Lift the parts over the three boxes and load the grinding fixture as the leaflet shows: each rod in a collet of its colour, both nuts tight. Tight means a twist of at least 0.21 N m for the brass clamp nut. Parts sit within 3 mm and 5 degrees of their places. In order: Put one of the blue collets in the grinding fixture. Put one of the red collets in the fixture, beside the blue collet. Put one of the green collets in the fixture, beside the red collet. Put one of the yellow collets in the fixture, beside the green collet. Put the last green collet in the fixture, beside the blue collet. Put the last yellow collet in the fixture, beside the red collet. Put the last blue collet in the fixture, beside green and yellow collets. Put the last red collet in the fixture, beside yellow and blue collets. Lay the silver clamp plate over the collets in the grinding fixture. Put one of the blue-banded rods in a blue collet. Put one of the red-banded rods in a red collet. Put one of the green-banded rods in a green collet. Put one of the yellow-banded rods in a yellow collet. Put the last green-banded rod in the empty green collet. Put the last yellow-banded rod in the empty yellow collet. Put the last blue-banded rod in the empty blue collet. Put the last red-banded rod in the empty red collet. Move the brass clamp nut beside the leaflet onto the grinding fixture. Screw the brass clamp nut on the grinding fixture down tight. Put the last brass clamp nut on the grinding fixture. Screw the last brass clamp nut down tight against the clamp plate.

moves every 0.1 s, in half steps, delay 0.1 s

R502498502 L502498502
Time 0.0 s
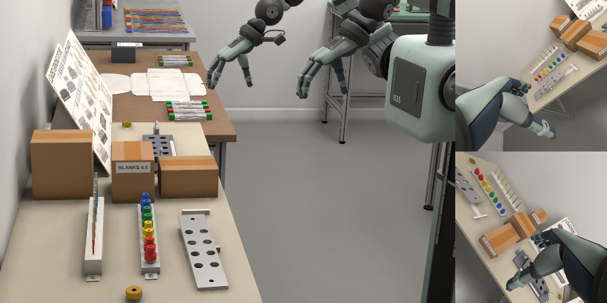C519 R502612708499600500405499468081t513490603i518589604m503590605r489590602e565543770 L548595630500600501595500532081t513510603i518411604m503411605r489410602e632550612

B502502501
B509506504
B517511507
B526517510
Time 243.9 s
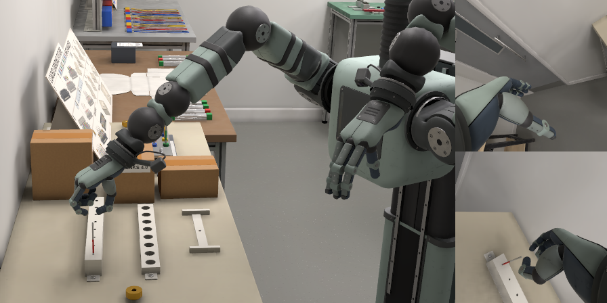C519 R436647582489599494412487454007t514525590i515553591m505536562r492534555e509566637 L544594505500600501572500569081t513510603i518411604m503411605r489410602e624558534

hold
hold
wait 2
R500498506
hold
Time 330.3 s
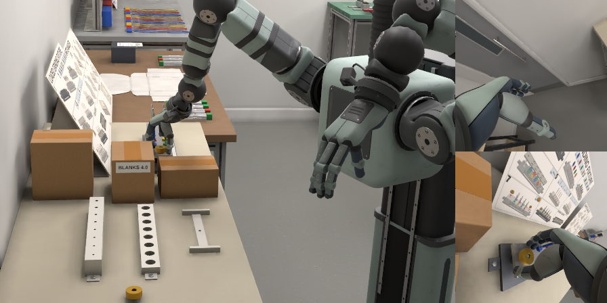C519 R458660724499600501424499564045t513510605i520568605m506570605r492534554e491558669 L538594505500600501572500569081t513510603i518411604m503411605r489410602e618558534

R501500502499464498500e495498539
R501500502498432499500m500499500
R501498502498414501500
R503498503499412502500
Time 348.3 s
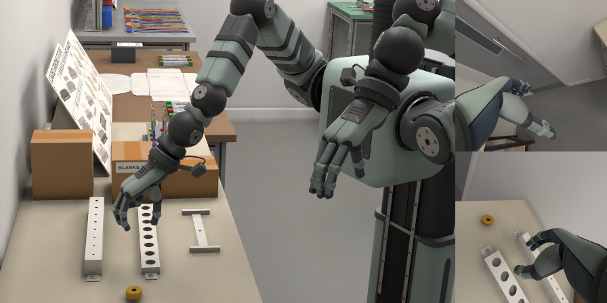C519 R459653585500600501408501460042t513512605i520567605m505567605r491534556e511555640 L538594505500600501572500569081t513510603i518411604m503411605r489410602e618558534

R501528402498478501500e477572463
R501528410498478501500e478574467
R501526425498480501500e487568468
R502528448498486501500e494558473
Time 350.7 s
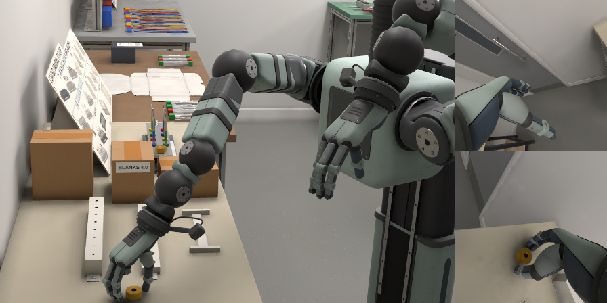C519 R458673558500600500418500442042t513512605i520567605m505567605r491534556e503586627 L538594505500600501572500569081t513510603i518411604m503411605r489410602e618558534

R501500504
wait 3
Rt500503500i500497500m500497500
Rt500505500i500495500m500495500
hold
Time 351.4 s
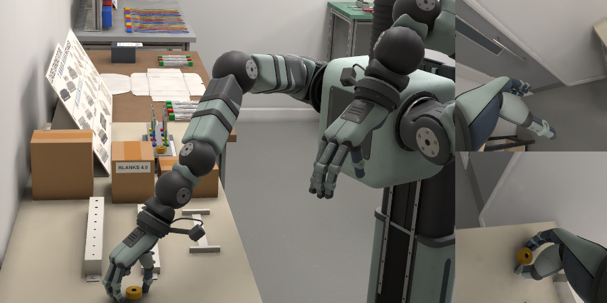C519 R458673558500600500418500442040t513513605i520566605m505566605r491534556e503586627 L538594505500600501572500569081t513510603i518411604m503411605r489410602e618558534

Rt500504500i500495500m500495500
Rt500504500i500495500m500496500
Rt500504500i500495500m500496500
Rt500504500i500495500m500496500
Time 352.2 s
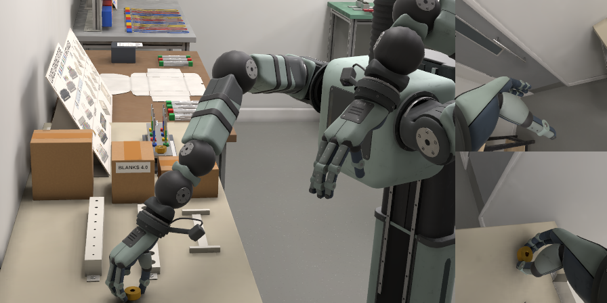C519 R458673558500600500418500443025t513519605i520558606m505556605r491534556e503586627 L538594505500600501572500569081t513510603i518411604m503411605r489410602e618558534

Rt500509498i499496499m500499499r500500499
Rt501514497i499494499m500497498r500500497
Rt501514497i499493499m500496498
Rm500495498
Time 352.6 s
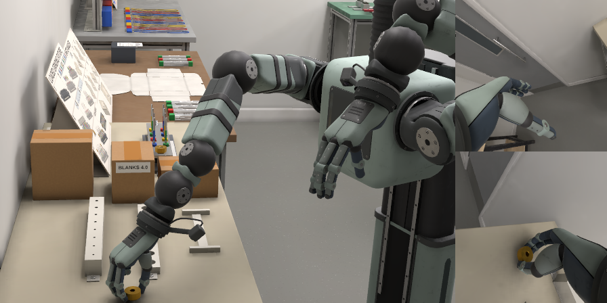C519 R458673558500600500418500442023t512521604i520558606m505556605r491534554e503586627 L538594505500600501572500569081t513510603i518411604m503411605r489410602e618558534

Rr500500498
Rr500500498
Ri499493498r500500498
hold
R502488506t502512497r500500498
R501468510
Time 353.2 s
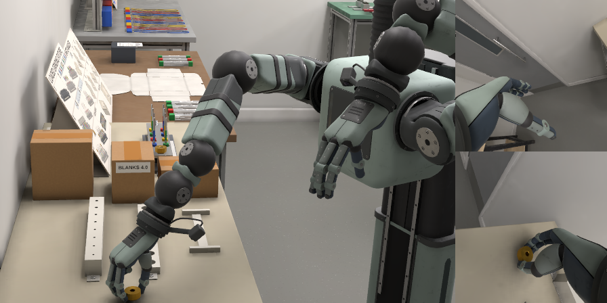C519 R458673558500600500418500442023t512521604i520558606m505555605r491534551e503586627 L538594505500600501572500569081t513510603i518411604m503411605r489410602e618558534

R498454530500502500500
R501454562500508500500r500501498
R501458589500514500500
R500458602500514500500
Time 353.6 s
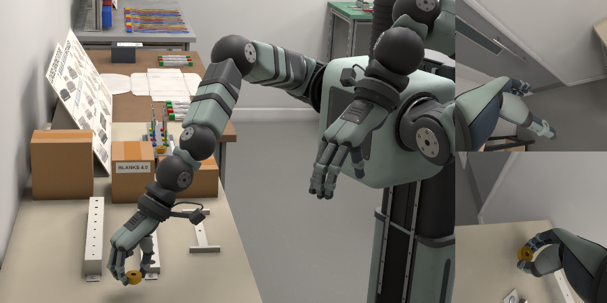C519 R458666565500600500417500445023t513521604i520558605m505555605r491534549e502576632 L538594505500600501572500569081t513510603i518411604m503411605r489410602e618558534

R499458604500514500500
R499458604500514500500r500501499
R499460604500514500500
R499460604501514498500
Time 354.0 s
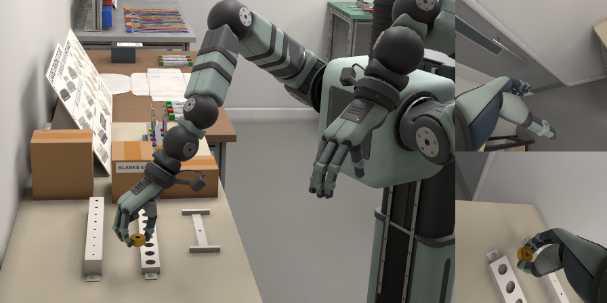C519 R458657587500600500411500454023t513521604i520558605m505555605r491535547e500561646 L538594505500600501572500569081t513510603i518411604m503411605r489410602e618558534

R499458606501516498500
R499458606500516500500
R501458604500514500500
R499460604502514499500e509466583
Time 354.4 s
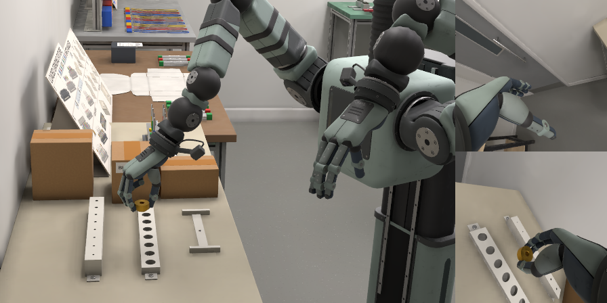C519 R457649609500600500407500464023t513521604i520558605m505555605r491536547e501550662 L538594505500600501572500569081t513510603i518411604m503411605r489410602e618558534

R497462605502516499500
R494466608500520500500
R489472607500518500500
R483480609500514500500
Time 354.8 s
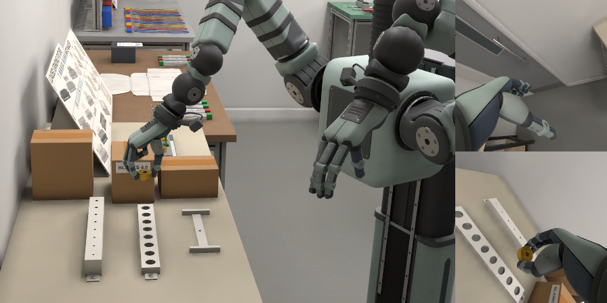C519 R457641631500600500403500475023t513521604i520558605m505555605r491536547e504543680 L538594505500600501572500569081t513510603i518411604m503411605r489410602e618558534

R479488608502512499500
R475494609502514499500
R475498609500514500500
R479500608500514500500
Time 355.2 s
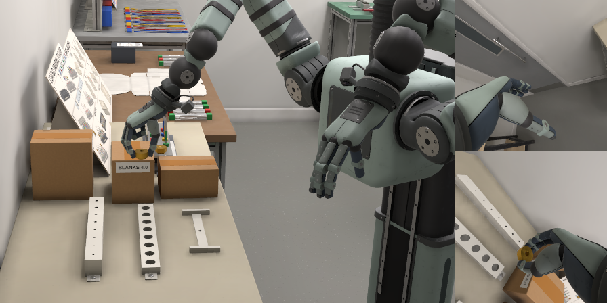C519 R452638654500600500401500486023t513521604i520558605m505555605r491536547e507543699 L538594505500600501572500569081t513510603i518411604m503411605r489410602e618558534

R486502598500514500500e529492529
R494500581502510499500e538464466
R498496565502508501500e534460444
R499494561501510502500e525474455
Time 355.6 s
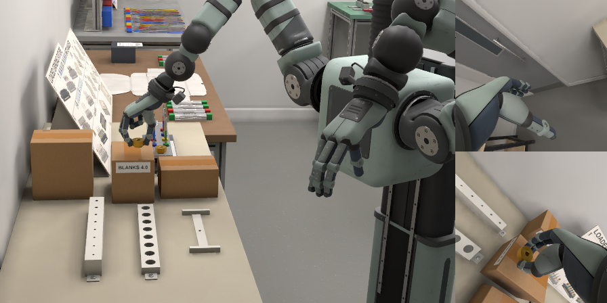C519 R449639675501600500400501495023t513521604i520558605m505555605r491536547e514541705 L538594506500600500572500569081t513510603i518411604m503411605r489410602e618558534

R502496579500512500500e520482467
R504496601500514500500e516486477
R511496611500514500500e513490486
R518496613500514500500e507496496
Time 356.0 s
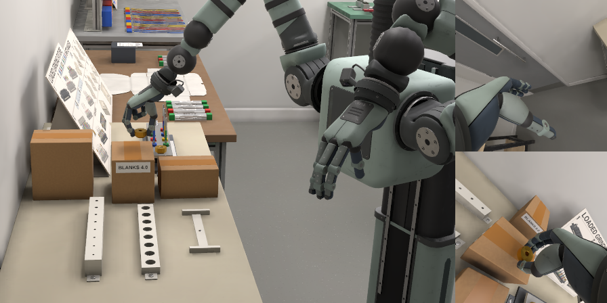C519 R449638691500600500400500504023t513521604i520558605m505555605r491536547e519536698 L538594505500600501572500569081t513510603i518411604m503411605r489410602e618558534

R519492611500516500500e505498503
R521490608500516500500e499502502
R518488607500516500500e488504495
R514486608500516500500e477510492
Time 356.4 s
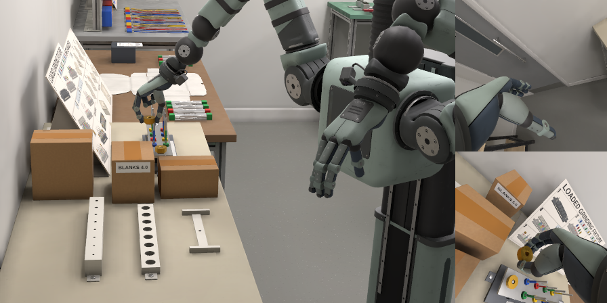C519 R452637715500600500401500515023t513521604i520558605m505555605r491536547e520536698 L538594505500600501572500569081t513510603i518411604m503411605r489410602e618558534

R511482605502514499500e468514490
R511482597502514499500e463518494
R508482577501512502500e466518497
R505488555501508502500e473516501
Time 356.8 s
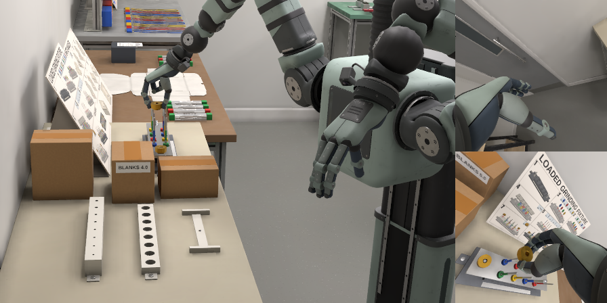C519 R455634734501600500403501524023t513521604i520558605m505555605r491536547e514538697 L538594505500600501572500569081t513510603i518411604m503411605r489410602e618558534

R504492530e484510501
hold
hold
hold
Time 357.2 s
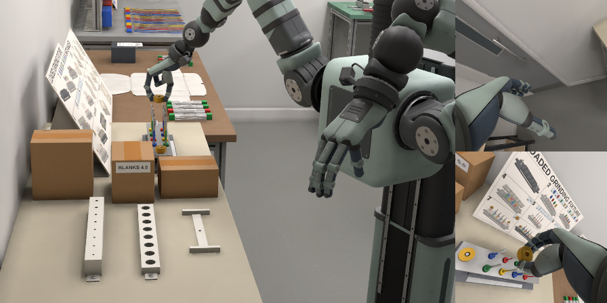C519 R455632744500600500404500529023t513521604i520558605m505555605r491536547e511540697 L538594505500600501572500569081t513510603i518411604m503411605r489410602e618558534

hold
hold
R502500499
hold
R504498499
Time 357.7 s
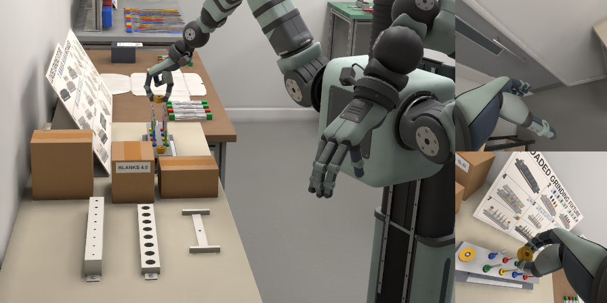C519 R455632744500600500404500529023t513521604i520558605m505555605r491536547e511540697 L538594505500600501572500569081t513510603i518411604m503411605r489410602e618558534

hold
hold
hold
B497493500
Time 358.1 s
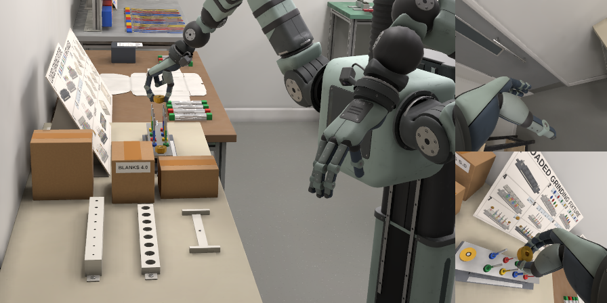C519 R455632744500600500404500529023t513521604i520558605m505555605r491536547e511540697 L538594505500600501572500569081t513510603i518411604m503411605r489410602e618558534

B492481500
B486467500
B481456500
R498506515 B478449500
